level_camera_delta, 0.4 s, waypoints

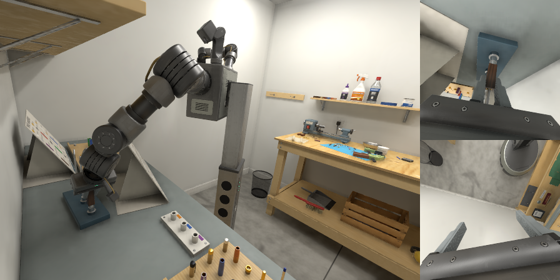R -94 25 1730, 0 100 0, -33 0 -94, 110. L -366 380 557, -45 79 42, -68 0 -73, 18. Base. Camera 1341, 3 28 96, 100 -9 0

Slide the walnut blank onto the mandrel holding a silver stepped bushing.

R499500500 L500500500500500500510 B500500500
